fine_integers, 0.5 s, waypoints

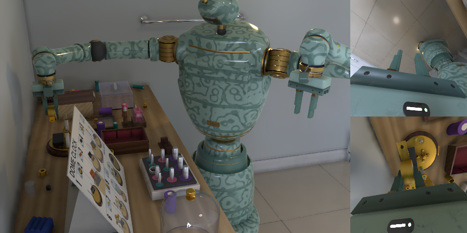R 558 -526 907, -1 1 -100, -67 75 1, 25. L 428 381 1035, 1 0 -100, -35 -94 0, 34. Base. Camera 1548 462 1493, -82 -38 -42, -43 90 1
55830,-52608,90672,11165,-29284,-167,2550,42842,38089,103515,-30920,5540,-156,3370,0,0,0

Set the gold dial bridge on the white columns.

56015,-52823,90016,10914,-29464,-91,142,42801,38124,103531,-30923,5539,-157,3370,0,-6,3
